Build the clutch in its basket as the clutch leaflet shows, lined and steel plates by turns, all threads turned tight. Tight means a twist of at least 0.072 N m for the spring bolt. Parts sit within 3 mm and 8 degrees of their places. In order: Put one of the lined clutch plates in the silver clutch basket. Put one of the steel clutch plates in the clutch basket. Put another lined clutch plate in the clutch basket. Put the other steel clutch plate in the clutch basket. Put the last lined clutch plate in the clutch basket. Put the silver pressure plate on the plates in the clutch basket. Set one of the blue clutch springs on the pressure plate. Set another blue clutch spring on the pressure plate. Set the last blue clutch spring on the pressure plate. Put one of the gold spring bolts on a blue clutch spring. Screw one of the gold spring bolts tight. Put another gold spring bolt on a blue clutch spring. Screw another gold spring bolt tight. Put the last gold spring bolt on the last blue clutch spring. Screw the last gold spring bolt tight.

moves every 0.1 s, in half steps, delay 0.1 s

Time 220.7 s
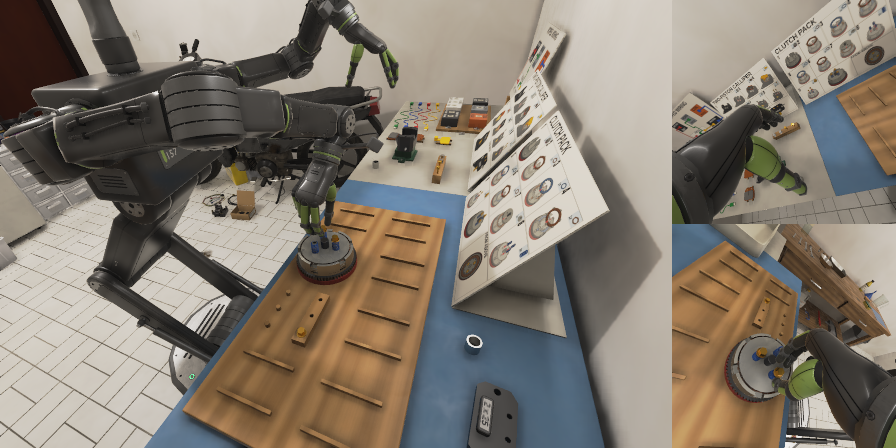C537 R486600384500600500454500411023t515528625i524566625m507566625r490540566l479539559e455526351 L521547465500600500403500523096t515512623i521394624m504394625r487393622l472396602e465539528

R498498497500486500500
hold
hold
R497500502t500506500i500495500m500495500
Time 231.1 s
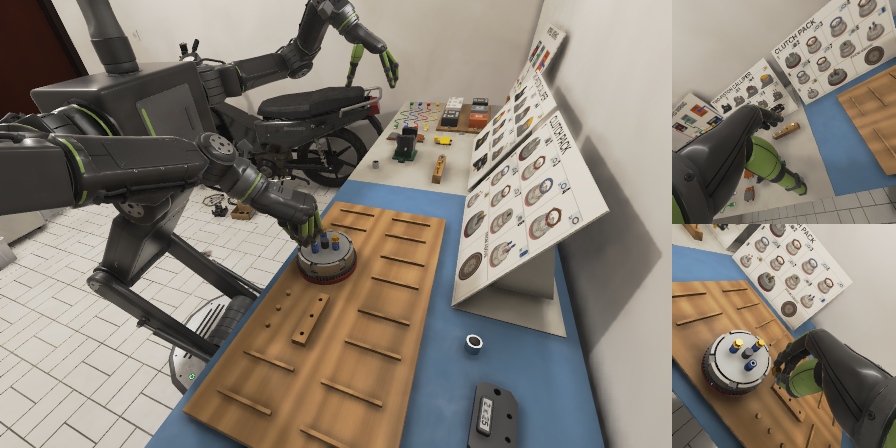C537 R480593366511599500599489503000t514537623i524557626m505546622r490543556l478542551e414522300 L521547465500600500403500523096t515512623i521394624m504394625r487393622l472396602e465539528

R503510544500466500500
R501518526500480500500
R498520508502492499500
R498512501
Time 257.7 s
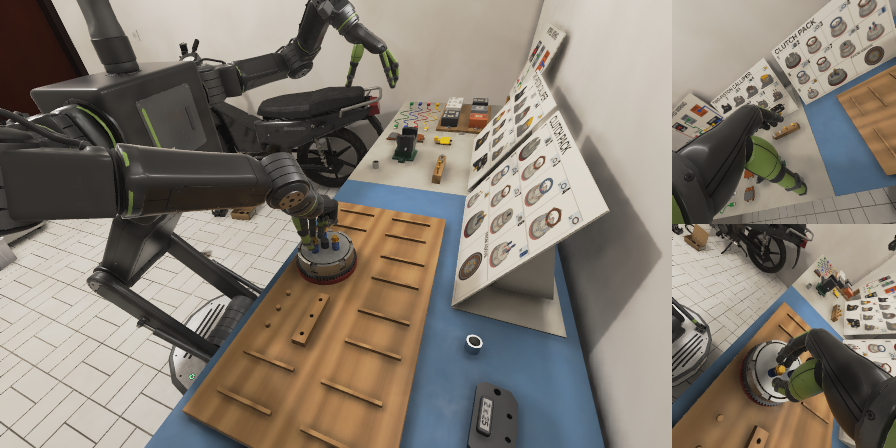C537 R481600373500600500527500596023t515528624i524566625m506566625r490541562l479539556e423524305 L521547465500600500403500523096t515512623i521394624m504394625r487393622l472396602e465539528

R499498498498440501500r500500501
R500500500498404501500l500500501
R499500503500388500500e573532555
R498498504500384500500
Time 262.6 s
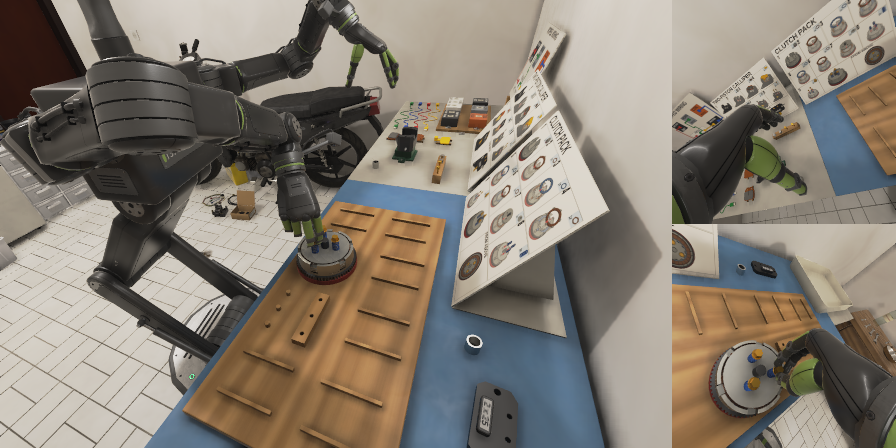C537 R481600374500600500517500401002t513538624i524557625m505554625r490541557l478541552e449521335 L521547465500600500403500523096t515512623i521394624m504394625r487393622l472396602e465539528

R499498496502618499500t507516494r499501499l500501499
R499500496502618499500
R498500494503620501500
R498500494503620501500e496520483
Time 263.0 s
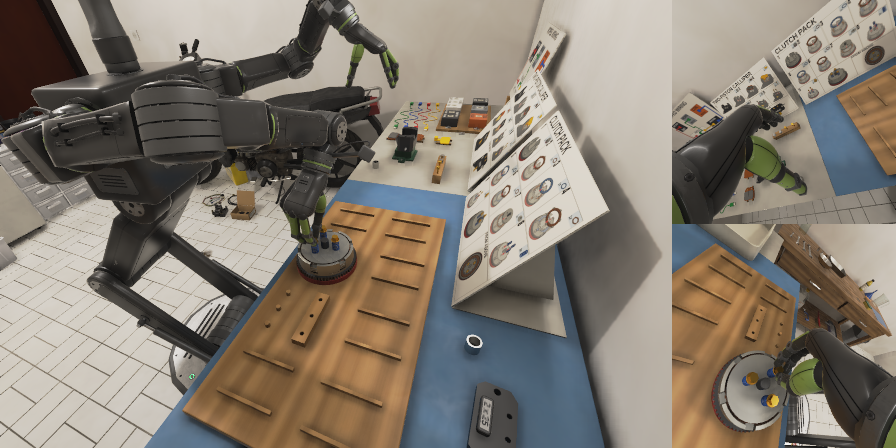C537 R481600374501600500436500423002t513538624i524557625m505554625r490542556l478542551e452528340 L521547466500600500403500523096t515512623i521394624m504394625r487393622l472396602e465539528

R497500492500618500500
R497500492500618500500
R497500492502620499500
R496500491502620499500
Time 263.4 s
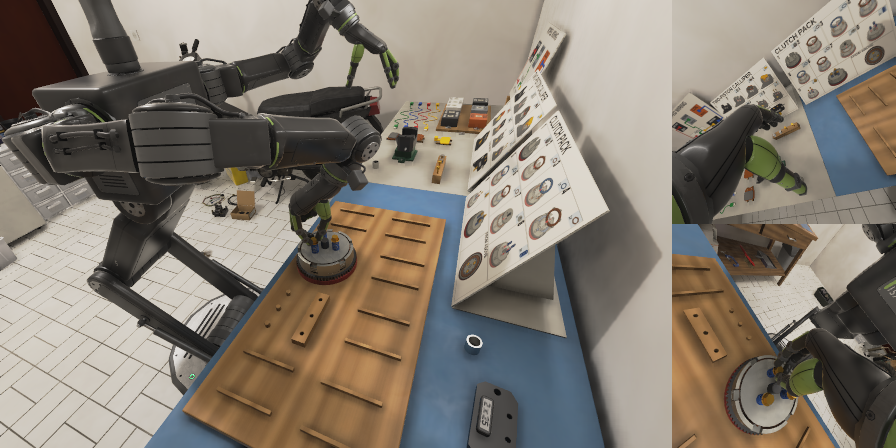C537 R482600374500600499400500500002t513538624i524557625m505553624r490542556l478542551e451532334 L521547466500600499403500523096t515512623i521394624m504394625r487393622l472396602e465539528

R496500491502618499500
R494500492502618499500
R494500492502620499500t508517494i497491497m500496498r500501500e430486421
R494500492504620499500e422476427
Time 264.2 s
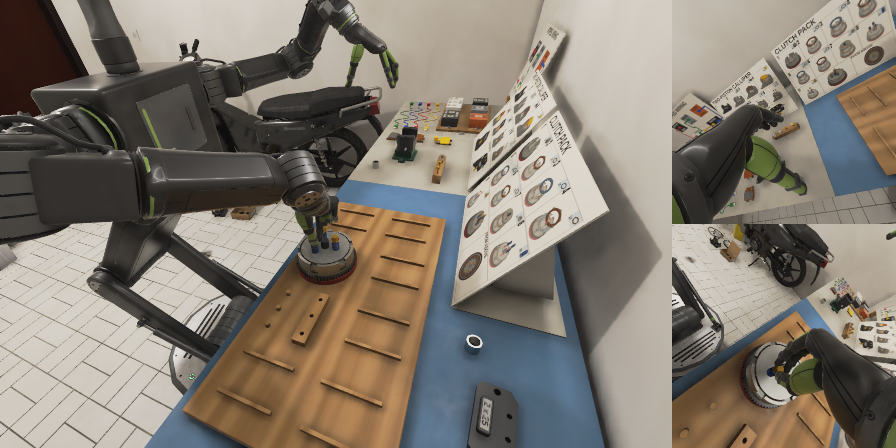C537 R482600373500600499515501599002t514539623i524559626m505555625r490543556l478542551e425525306 L521547465500600500403500524096t515512623i521394624m504394625r487393622l472396602e465539528

hold
hold
Rt505512496i498491497m500496498
Rt502504499i499497499m500499499
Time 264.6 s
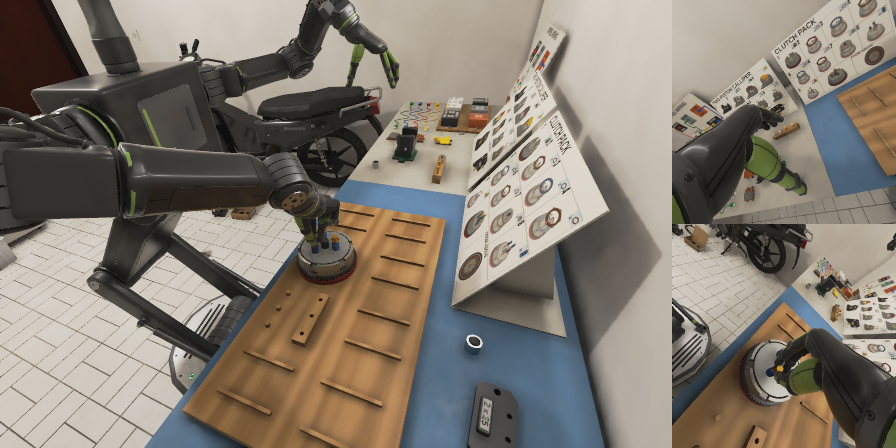C537 R482600373500600500527500596002t515539624i524559626m506554625r490543556l478542551e423524305 L521547465500600500403500524096t515512623i521394624m504394625r487393622l472396602e465539528

Rt500499500i500501500m500501500
R493500500500500500500t500497500i500503500m500504500
Rt500495500i500505500m500506500
Rt501490500i500509500m500512500r500499502l500498504
Ri499507500m500512500r500498506l500499503
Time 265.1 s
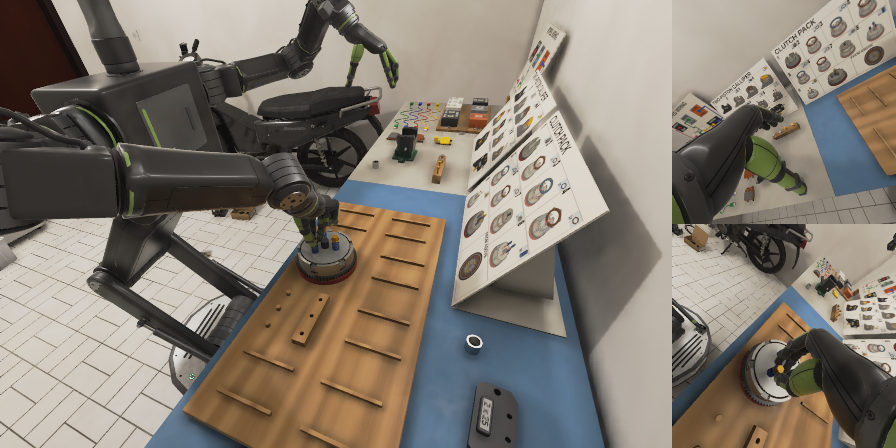C537 R482600373500600500527500596009t514536624i524562626m506558625r490543556l478542551e423524305 L521547465500600500403500524096t515512623i521394624m504394625r487393622l472396602e465539528

Rt501495500i499501500m500507500r500499504l501498506
Rt500499500m501500500l501500503
R499498498m500497500r500500502l500500503
R499496498500494500500l500500502
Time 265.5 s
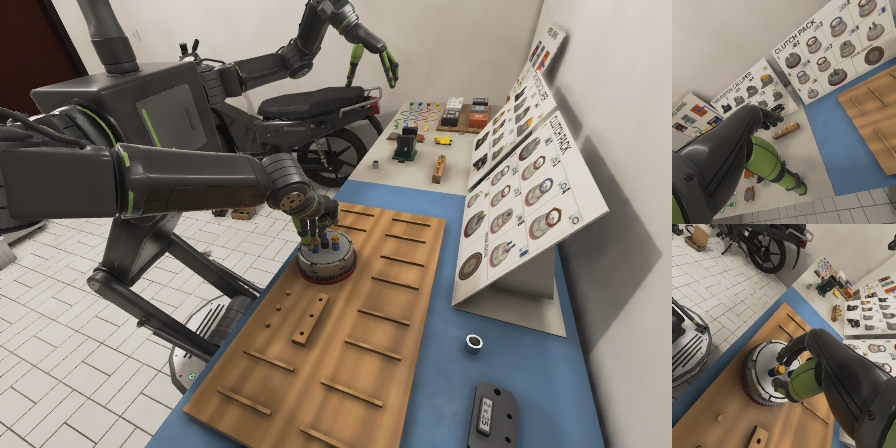C537 R482601373500600500527500596024t515528624i524566626m506568625r490541561l478540556e423524305 L521547465500600500403500523096t515512623i521394624m504394625r487393622l472396602e465539528

R499496498497454499500r500500502
R498498501497412499500r500500502l501500501
R499500503500390500500r500500502l501500501
R499500503501384502500r500500502
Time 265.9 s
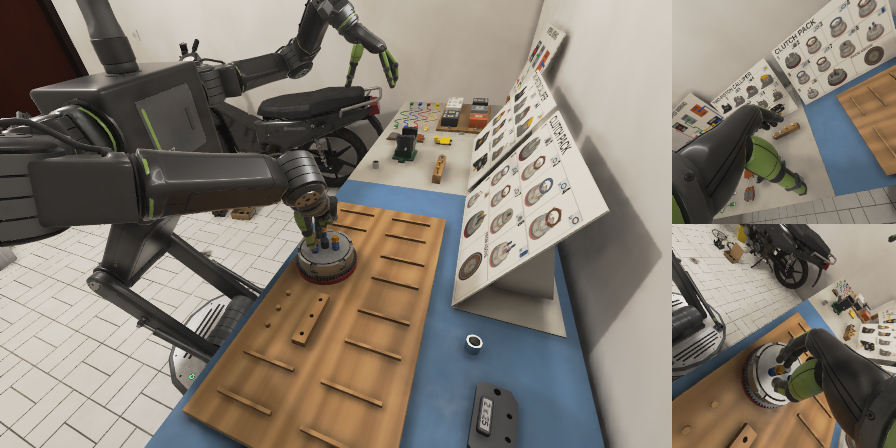C537 R482600373500600499494501600022t515528624i523566626m506565625r490541563l478540558e428529308 L521547465500600500403500523096t515512623i521394624m504394625r487393622l472396602e465539528

R497498502498382501500l500499501
R497498502497384499500r500499501e570504583
R497498502497384499500r500499501
R496498501496382501500
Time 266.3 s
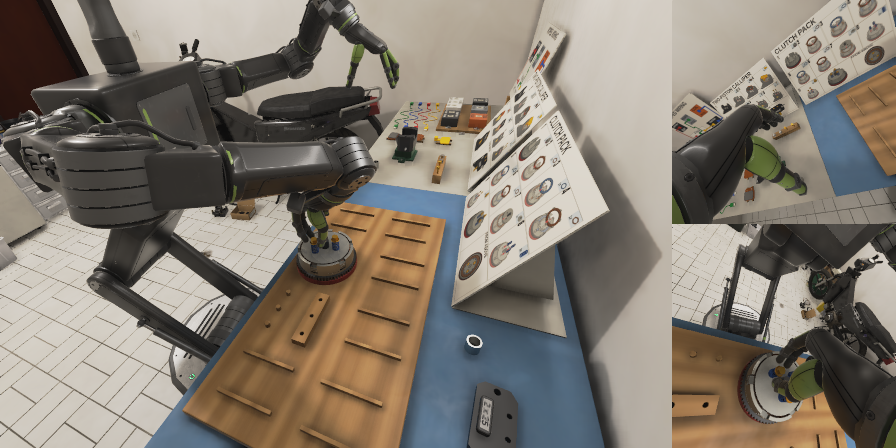C537 R482600373501600501420500560023t515528624i523566626m506565625r490541565l478539559e443533322 L521547465500600500403500524096t515512623i521394624m504394625r487393622l472396602e465539528

R497498499496382501500
R497496499497382499500e530474566
R497496499497382499500e518460555
R496496498497382499500
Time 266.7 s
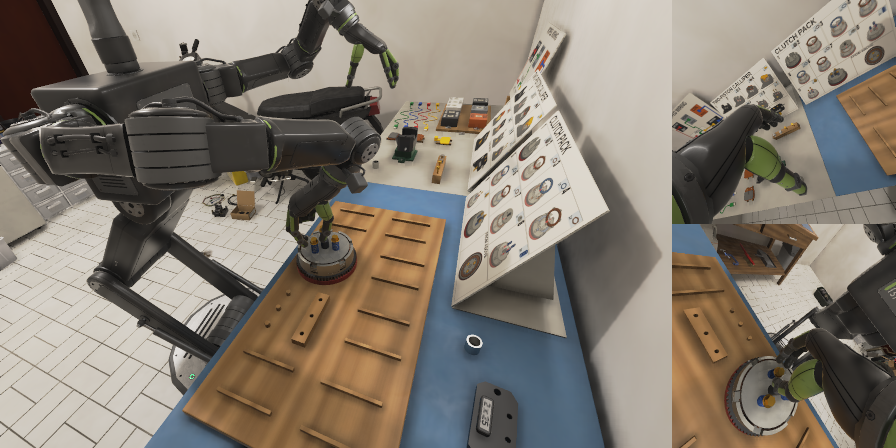C537 R482600374500600501402501478023t515528624i523566626m506565625r490540566l478539560e451531336 L521547465500600500403500523096t515512623i521394624m504394625r487393622l472396602e465539528

R496498498497382499500
R498498497497382499500e496468508
R499498498497384499500
R497498499498384501500
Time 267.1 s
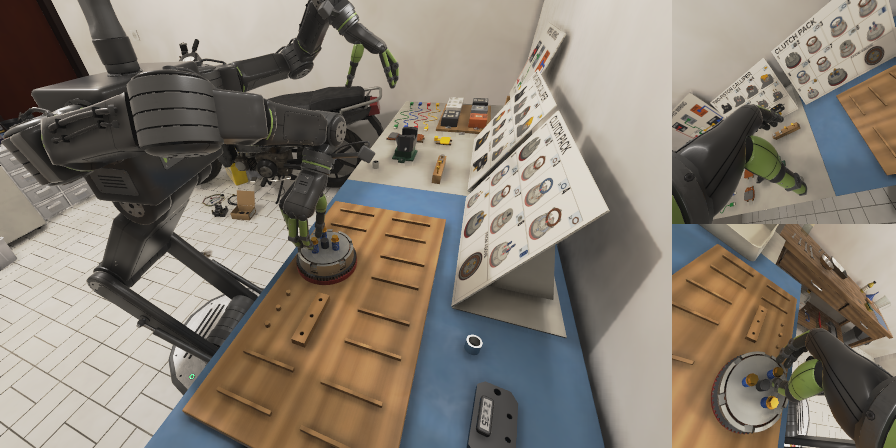C537 R481600373500600500455500411023t515528624i523566626m506565625r490540566l478539560e452523341 L521547465500600500403500523096t515512623i521394624m504394625r487393622l472396602e465539528

R497498499498384501500
R496498498500384500500
R498496497499384498500
R498498497499384498500
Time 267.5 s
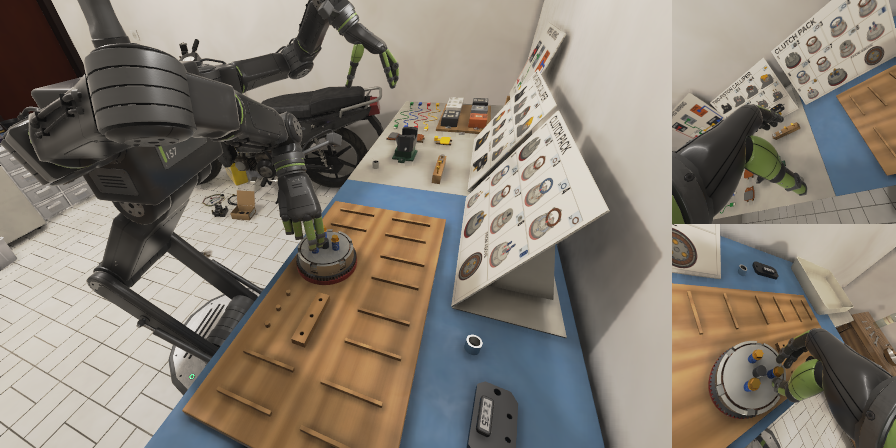C537 R481600373500600500539500408023t515528624i523566626m506565625r490540566l478539560e446517333 L521547465500600499403500524096t515512623i521394624m504394625r487393622l472396602e465539528

R498498497500384500500
R498498497500384500500
R498498497499386498500
R501498497499390498500e428498440
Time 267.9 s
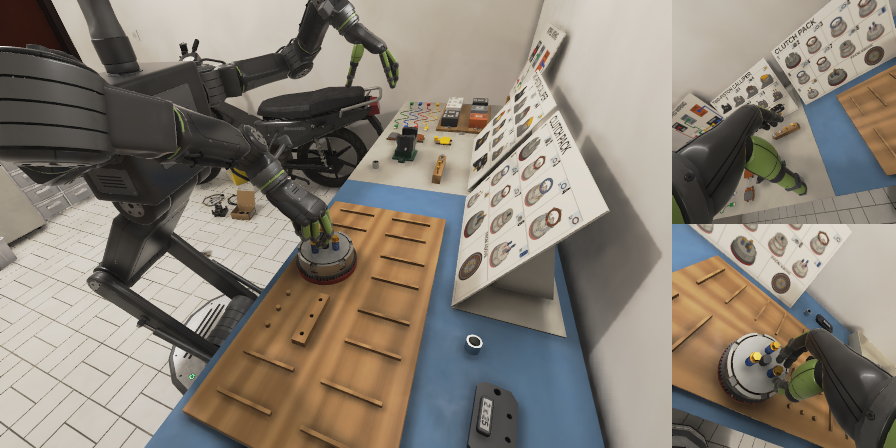C537 R481600373499600500596501471023t515528624i523566626m506565625r490540566l478539560e433516316 L521547465500600499403500524096t515512623i521394624m504394625r487393622l472396602e465539528

R501496497502426499500
R501494497502472499500
R502498499502496499500
hold
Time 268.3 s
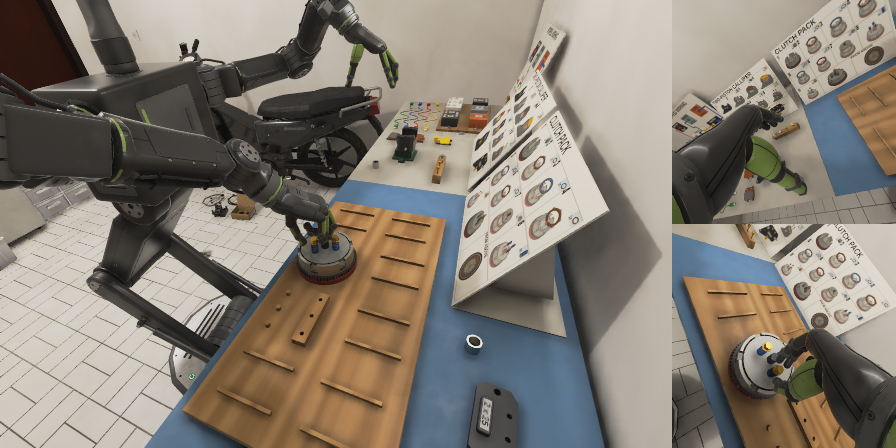C537 R481600373500600500597500525023t515528624i523566626m506565625r490540566l478539560e423515308 L521547465500600500403500523096t515512623i521394624m504394625r487393622l472396602e465539528

hold
Rt500503500i500495499m500497500
Rt500504500i500494499m500496500
Rt500504500i500494500m500496500
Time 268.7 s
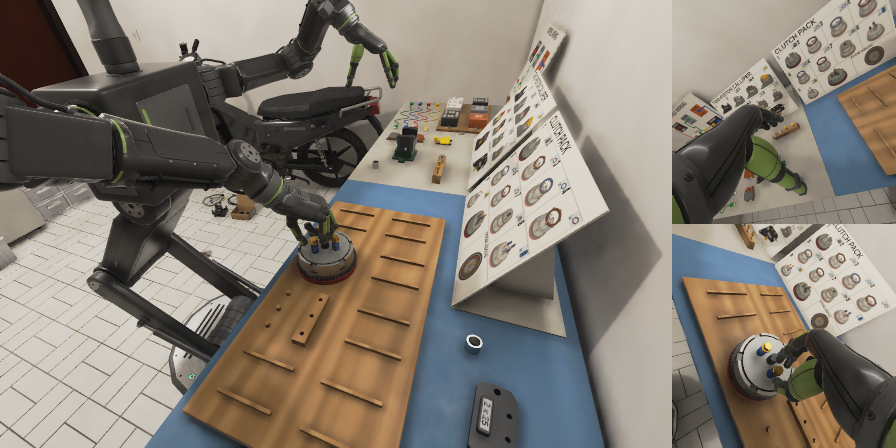C537 R481600373500600500597500525021t515529624i523565626m506565625r490540566l478539560e423516308 L521547465500600500403500523096t515512623i521394624m504394625r487393622l472396602e465539528

Rt500504500i500496500m500495500
Rt500504500i500496500m500496500
R497498499t500504500i500495500m500495500
Rt500504500i500500499m500495500
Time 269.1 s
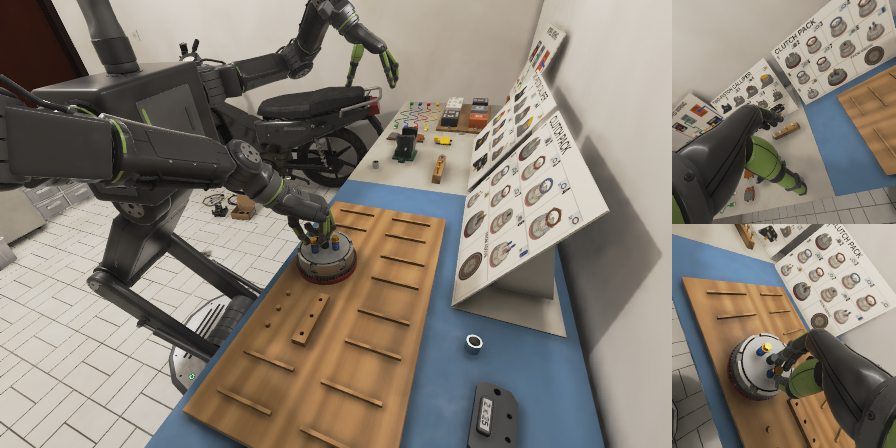C537 R482600373500600500597500525010t515534624i524559625m506559625r490540566l478539560e423516308 L521547465500600500403500524096t515512623i521394624m504394625r487393622l472396602e465539528

Rt500499500i500501499m500495500
Rt500502499i499496499m500499499
Rt501509497i499492499m500497498r500500498l501501499
R497498499500502500500t501513496i499491498m500495497r500500497l501500497
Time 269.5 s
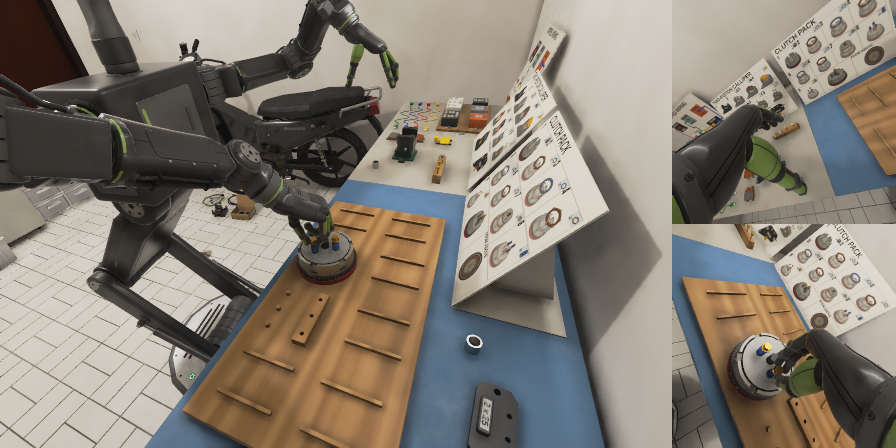C537 R481600373500600500597500525007t515535624i524559625m506555626r490540566l478539560e423516308 L521547465500600500403500524096t515512623i521394624m504394625r487393622l472396602e465539528

R497498499500536500500r500500497l501500497
R496498501501582502500i498492497r500500497l501500497e552506538
R497498502501608502500t502511497i498491497m499494497r500500497
R498498501500616500500t503512496m499493496r500500497l500500498e582500582
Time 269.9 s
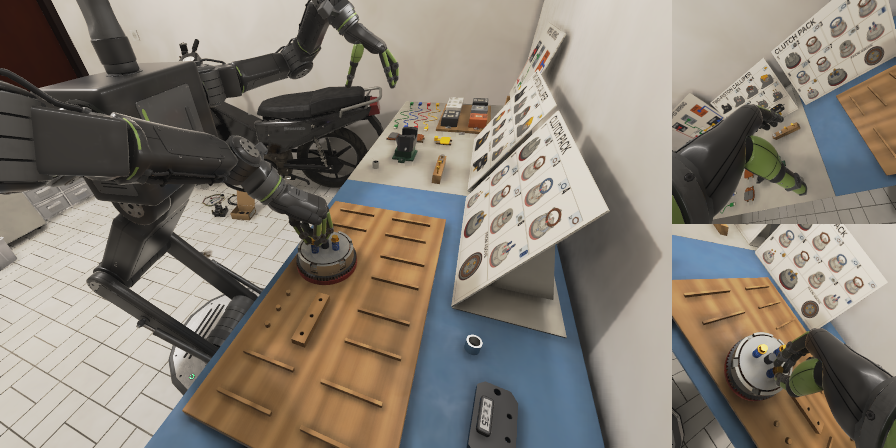C537 R481600373500600500600500496004t514537624i525557626m506556625r490540562l479539556e427517311 L521547465500600500403500523096t515512623i521394624m504394625r487393622l472396602e465539528

R498498501500618500500t504514495i497490496m500493496r500500497l500500498
R498498501500618500500t504516494l500500498
R498498501500618500500i497490496r500501497l500501498e557518577
R500498500500618500500l500501498
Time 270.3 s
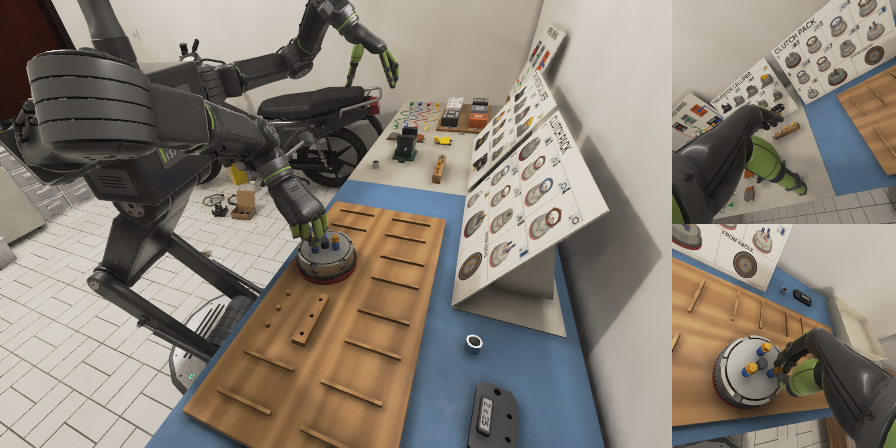C537 R481600373500600501562501421003t514537624i524556625m506554625r490540559l479539554e443518327 L521547465500600500403500523096t515512623i521394624m504394625r487393622l472396602e465539528

R500500500500618500500t505515494
R501500497500618500500
R501500497502618499500r500501499l500501499
R501500497502618499500e512528514
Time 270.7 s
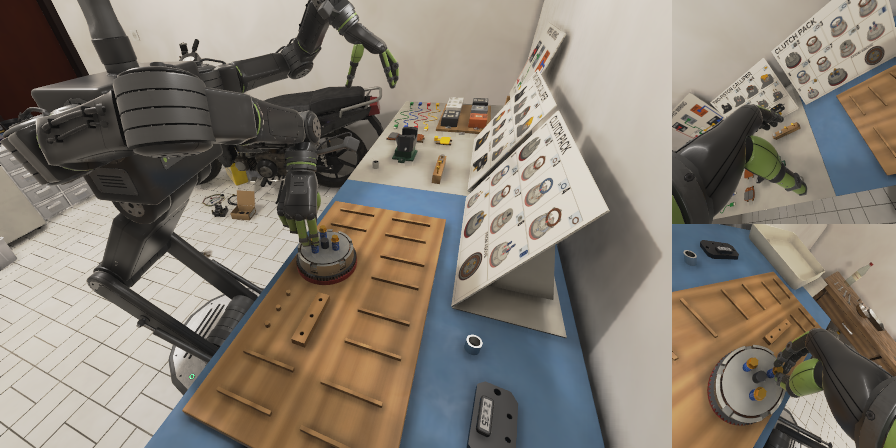C537 R481600374500600500480500402003t514537624i524556625m506554625r490541557l479540552e451524339 L521547466500600500403500523096t515512623i521394624m504394625r487393622l472396602e465539528

R501500494502618499500
R501500494502618499500t505516495r499502499l500501500
R500500493502620499500
R500500493503620498500
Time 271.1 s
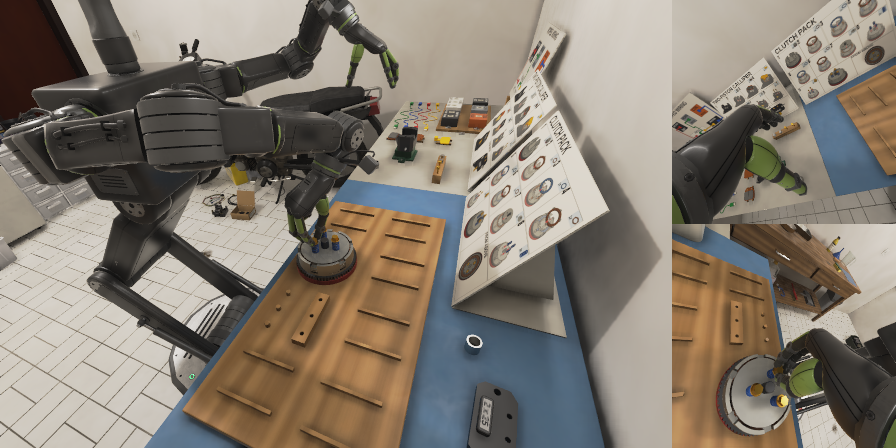C537 R481600374500600499412500452003t514537624i524556625m506554625r490542556l478541551e452530339 L521547466500600500403500523096t515512623i521394624m504394625r487393622l472396602e465539528

R499500491503618498500e475510445
R497500492502618499500t507517494e463504434
R497502492502620499500e451500424
R496502491502620499500e440498418
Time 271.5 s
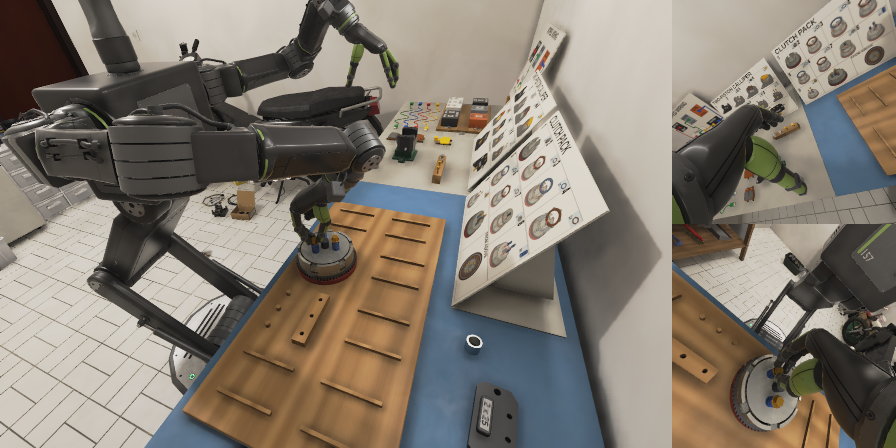C537 R482600374500600499407501536003t513537624i524555625m506554625r490543556l478542551e447533328 L521547465500600500403500524096t515512623i521394624m504394625r487393622l472396602e465539528

R496502491502618499500e431492419
R496502491502618499500e425484425
R494502492503618498500e422474434
R494502492503618498500e430458453
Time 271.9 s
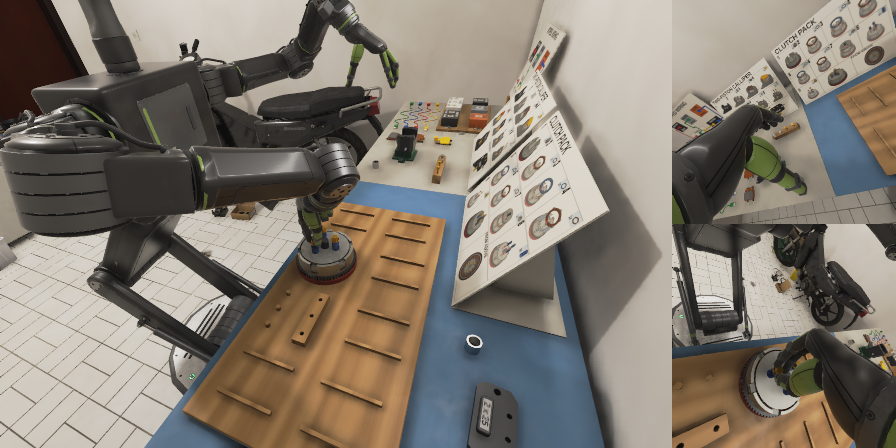C537 R482600374500600499468501595003t513537624i524556625m506555625r490543556l478542551e434530312 L521547465500600499403500524096t515512623i521394624m504394625r487393622l472396602e465539528

R494500494504584499500e454464475
R495500496502536499500t508516494i497489496e482486491
R496500498500508500500
hold
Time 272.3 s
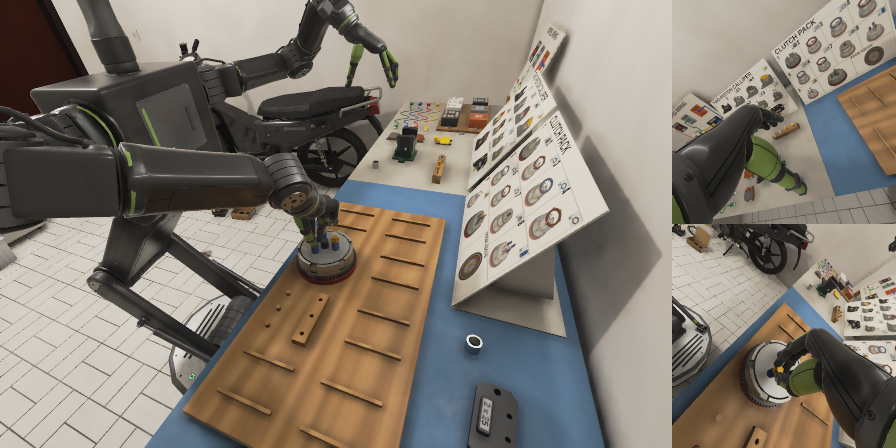C537 R482600373500600500526500596003t514538624i524557625m506555625r490543556l478542551e424524305 L521547465500600500403500524096t515512623i521394624m504394625r487393622l472396602e465539528

Rt507514495m499494497
Rt503506498i499495498m500497498
Rt500499500i500501500m500501500
Rt500497500i500503500m500503500
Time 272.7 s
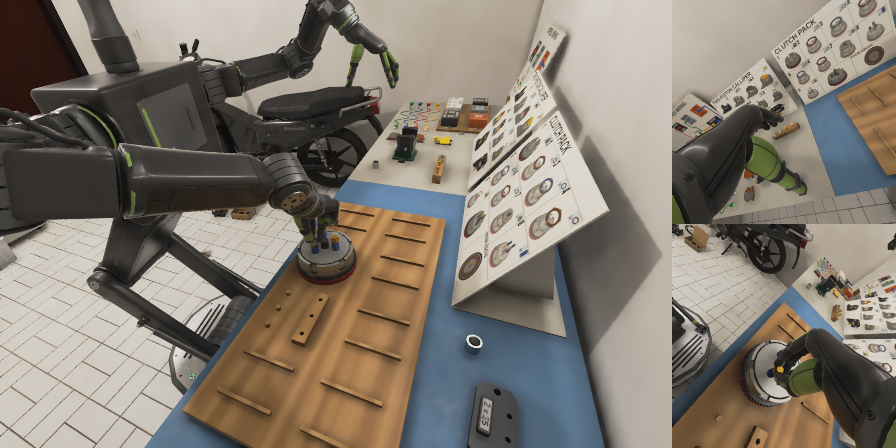C537 R482600373500600500527500596004t514537624i524557626m506555625r490543556l478542551e424524305 L521547465500600500403500524096t515512623i521394624m504394625r487393622l472396602e465539528

Rt500496500i500504500m500505500
Rt501492500i500508500m500511500r500499502l500499501
Ri500508500m501511500r500498506l501498505
Ri499504500m500506500r500499504l500499503
